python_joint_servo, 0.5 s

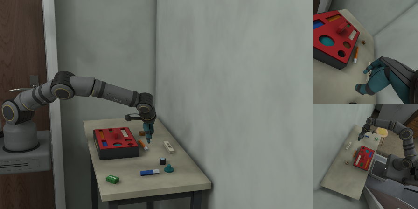R joints 42 56 40 64 5 61 -91, 588 -87 97, 8 -3 -100, 38 93 0, 21, tips 13 16 104, 13 63 105, 5 36 63. Torso joints 510. Base. Camera 222 -1632 703, 24 93 -28, 97 -24 1
arm.servo_j([0.738, 0.971, 0.695, 1.111, 0.092, 1.068, -1.586])
arm.gripper.move(0.021)
arm.move_thumb(0.013, 0.016, 0.104)
arm.move_index(0.013, 0.063, 0.105)
arm.move_middle(0.005, 0.036, 0.063)
torso.move(0.510)
base.move(0.000, 0.000, 0.000)

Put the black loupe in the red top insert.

arm.servo_j([0.710, 1.152, 0.643, 0.906, 0.068, 0.945, -1.639])
arm.gripper.move(0.023)
arm.move_thumb(0.013, 0.015, 0.104)
arm.move_index(0.013, 0.064, 0.105)
arm.move_middle(0.004, 0.037, 0.062)
